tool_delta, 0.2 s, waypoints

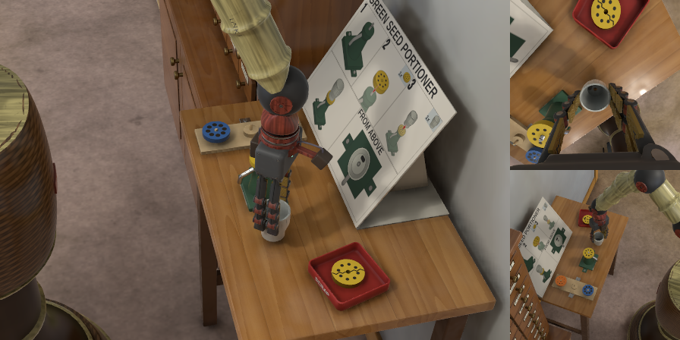R 63 1050 1011, 0 100 1, -42 0 -91, 57. Camera 1122, 2 68 73, 100 -3 0

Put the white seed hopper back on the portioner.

R475462427499500488489
